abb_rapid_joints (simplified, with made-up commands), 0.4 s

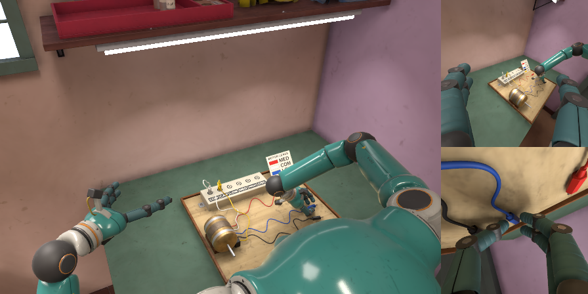R joints 87 48 -106 89 66 -96 96, 462 -358 34, -2 -73 -68, 89 -33 33, 16, tips 0 -17 145, 12 16 147, -12 16 147. L joints 15 47 44 132 -74 73 -98, 377 277 412, 61 -77 -16, -76 -63 14, 126, tips 0 75 145, 12 -74 147, -12 -74 147. Torso joints 468. Base. Camera -230 357 951, 74 -36 -57, -44 -90 0
T_ROB_R: MoveAbsJ [87.1,48.0,-105.6,89.4,66.2,-95.9,96.0], v10, fine, tool0;
T_ROB_R: g_MoveTo 16.1;
T_ROB_R: Set_thumb [0.0,-17.1,145.3];
T_ROB_R: Set_index [11.5,16.0,146.7];
T_ROB_R: Set_middle [-11.5,16.1,146.9];
T_ROB_L: MoveAbsJ [15.2,47.1,43.6,132.4,-73.8,72.6,-98.3], v10, fine, tool0;
T_ROB_L: g_MoveTo 126.1;
T_ROB_L: Set_thumb [0.0,75.1,145.4];
T_ROB_L: Set_index [11.5,-74.1,146.5];
T_ROB_L: Set_middle [-11.5,-74.1,146.5];
Set_torso [468.4];
Set_base [0.0,0.0,0.0];

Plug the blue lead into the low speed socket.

T_ROB_R: MoveAbsJ [86.9,47.8,-105.5,89.0,66.1,-95.8,96.0], v10, fine, tool0;
T_ROB_R: g_MoveTo 11.5;
T_ROB_R: Set_thumb [0.0,-13.1,145.3];
T_ROB_R: Set_index [11.5,12.0,146.7];
T_ROB_R: Set_middle [-11.5,11.1,146.9];
Set_base [-0.2,-0.2,0.0];
